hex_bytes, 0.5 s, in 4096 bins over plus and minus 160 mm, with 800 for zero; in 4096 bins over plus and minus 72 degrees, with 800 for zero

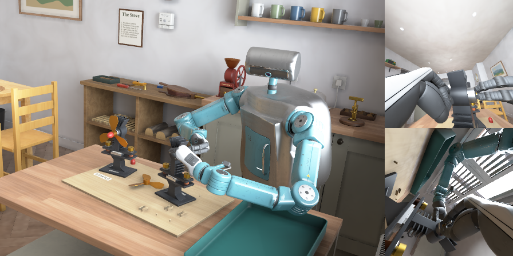R 20 524 1431, -65 0 -76, 74 -26 -62, 8, tips 15 35 124, 21 58 125, 4 58 125. L -21 523 1371, -44 38 81, 66 75 0, 0, tips 21 -44 80, 16 -57 127, 6 -43 74. Base. Camera 707, 2 29 96, 100 -7 0

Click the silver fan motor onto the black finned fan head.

80480874780B8067FCE708008008007FD80E8058008008006FD779785800800800FFF8008008008098407E8800800800800800800
